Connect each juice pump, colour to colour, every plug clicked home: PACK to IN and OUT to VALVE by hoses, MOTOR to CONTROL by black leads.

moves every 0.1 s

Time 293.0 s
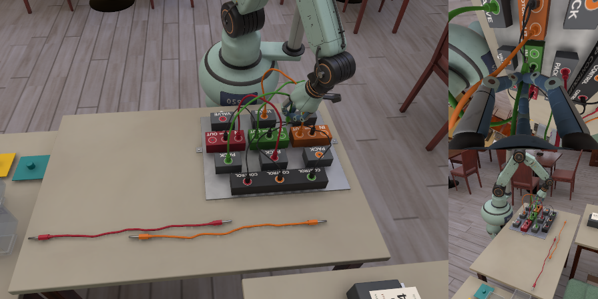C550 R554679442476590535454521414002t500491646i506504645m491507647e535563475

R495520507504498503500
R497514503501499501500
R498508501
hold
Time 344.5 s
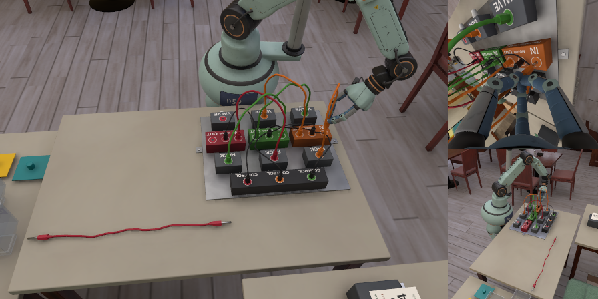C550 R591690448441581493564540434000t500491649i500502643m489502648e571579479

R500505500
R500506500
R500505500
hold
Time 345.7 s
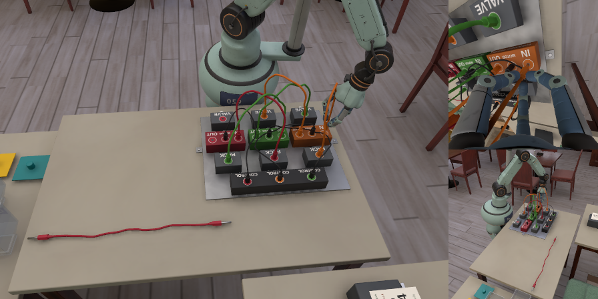C550 R590692448470595496574520436013t500485646i512507646m487507646e556568481

R496501499503500483500t500499500
R496502499502500484500t500501500
R496502499502500485500
R498501499501500490500m500499500
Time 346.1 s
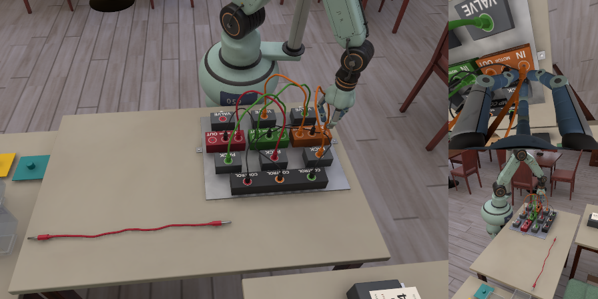C550 R589693448497600500577502436017t500483646i514508646m486509647e547563481

R499500500
hold
hold
hold
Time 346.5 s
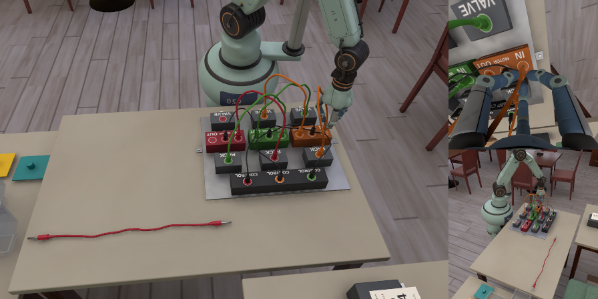C550 R588693448500600500577500436017t500483646i514508646m486508647e546563482

hold
hold
hold
R498500500t500504500i496498500m504498500
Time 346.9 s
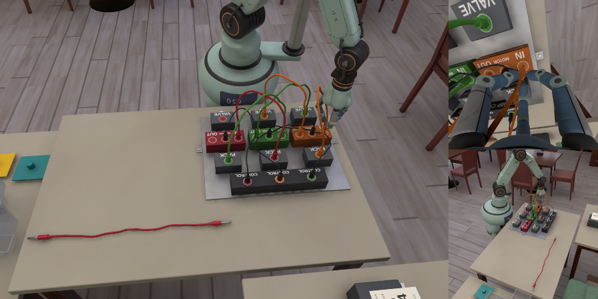C550 R588693448500600500577500437017t500483646i514508646m486508647e546563482

R496500500
Rt500505500i496497500m505498500
R499501500t500505500i496497500m505498500
Rt500503500i496497500m505497500
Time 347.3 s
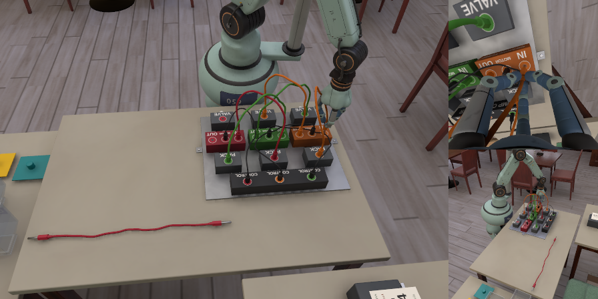C550 R587693448500600500577500436007t500488647i510506647m490506647e545563482

R500502500t500503498i495497497m505496497
R501506500t500505497i492496495m507495495
R501510500t500507497i491495495m508495495
R501513500i492496496
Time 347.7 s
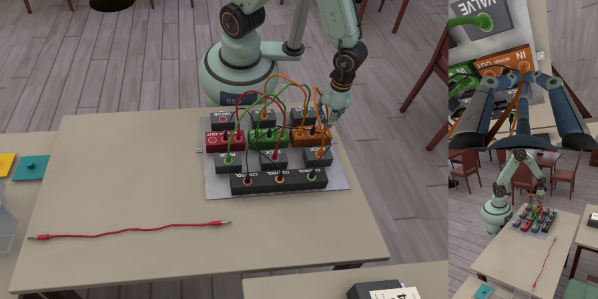C550 R588694448500600500577500437005t500489646i509505646m491505646e546563481

R501515501
R501515501
R501517500
R501517500
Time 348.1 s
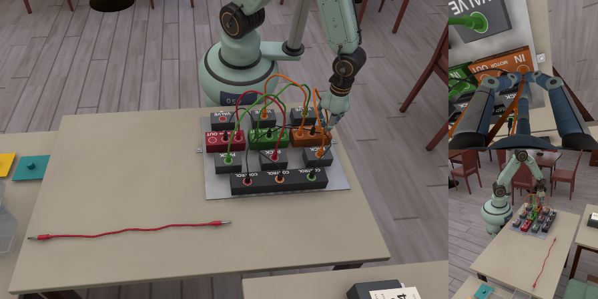C550 R588698448500600500577500436005t500489646i509505646m491505646e548565479

R500516500
R500516500501500500500
hold
hold
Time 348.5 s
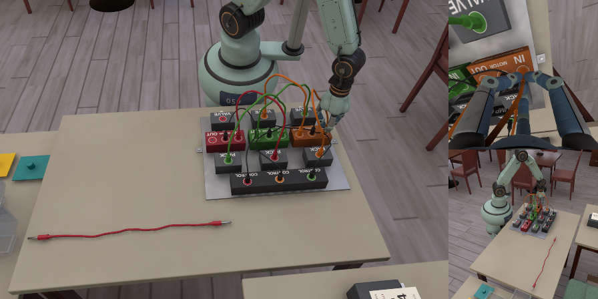C550 R588698448500600500577500436005t500490646i509505646m491505646e549566478

R500511500
R500506500t500503499i495497498m504497498
R500503500t500497500i502501500m498501500
R500499500t500493500i506503500m494503500
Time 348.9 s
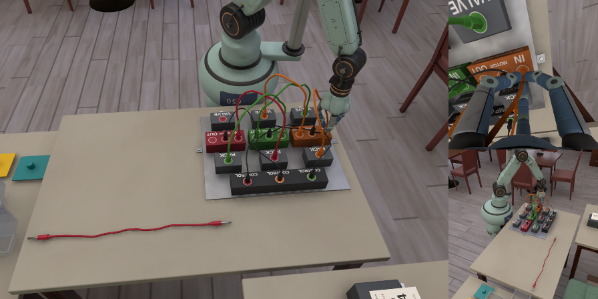C550 R588698448500600500577500436007t500488646i510506646m490506646e548566479

R500492500i506504501m493504501
R500484499t500495501i505503501
R501474498
R503465497t500500501m499500500
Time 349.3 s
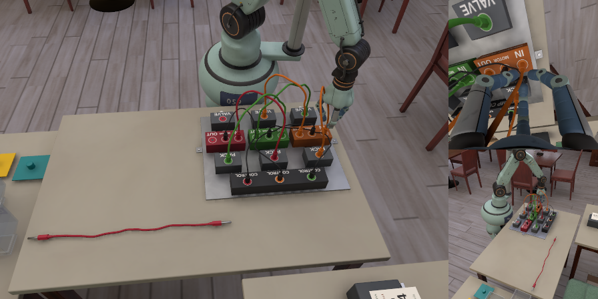C550 R589689447500600500577500436020t500482647i515509647m484509647e545562482

R504457495
R504452492t500501500
R505451488t500501499
R507451484
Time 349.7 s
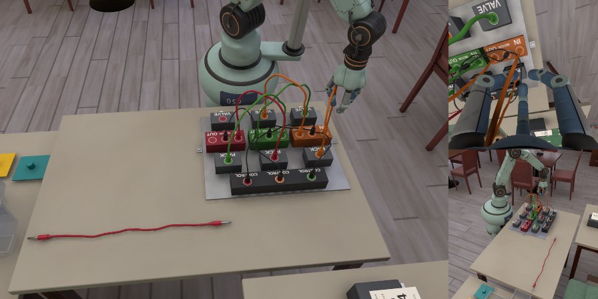C550 R591668443500600500577500436020t500483647i516509647m484509647e538557489

R508453480
R508455477
R507459471
R506464465
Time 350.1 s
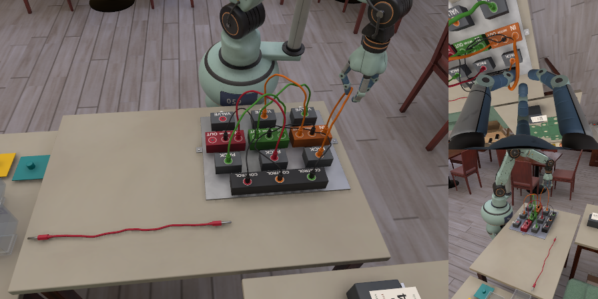C550 R594649432500600500577500436020t500482647i516509647m484509647e536556490

R503473458
R501483453
R498494449
R496502448
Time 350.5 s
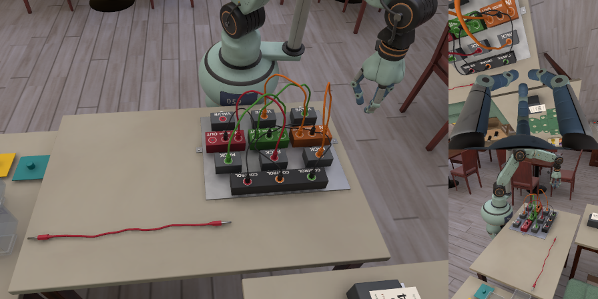C550 R594642414500600501577501437020t500482647i516509647m484509647e541563479

R495510449
R494515450
R493519452
R494520458
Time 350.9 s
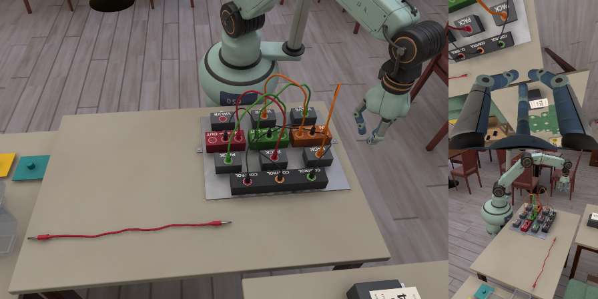C550 R592649390500600501577501437020t500482647i516509647m484509647e546575464

R496514475
R499505492
hold
R500500501
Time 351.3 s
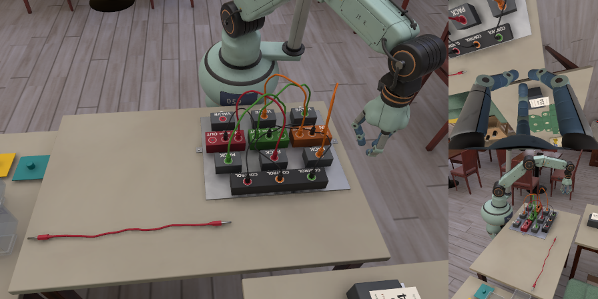C550 R591651386500600501577500437020t500482647i516509647m484509647e547580459

hold
hold
B500499500
B499496500
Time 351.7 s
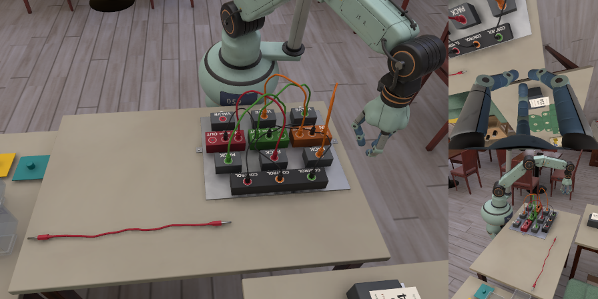C550 R591651386500600500577500436020t500482647i516509647m484509647e547580459

B497490500
B495484500
B493479500
B492475500
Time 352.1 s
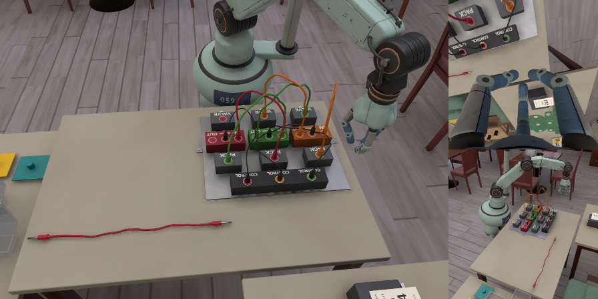C550 R585651388500600500577500436020t500482647i516509647m484509647e541580462

B491471500
B490468500
B490466500
B490465500
